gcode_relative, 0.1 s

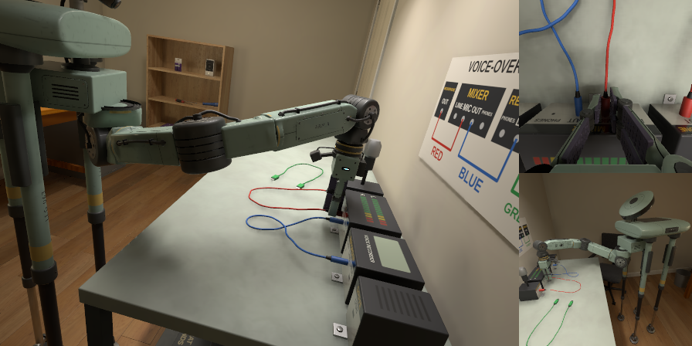R 804 -103 55, 0 0 -100, 25 97 0, 14. Base. Camera 533 -769 381, 10 93 -36, 99 -5 14

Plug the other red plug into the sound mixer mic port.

G91 G1 X0.7 Y0.5 Z-0.2 A0.1 B0.0 C0.2 S31.9
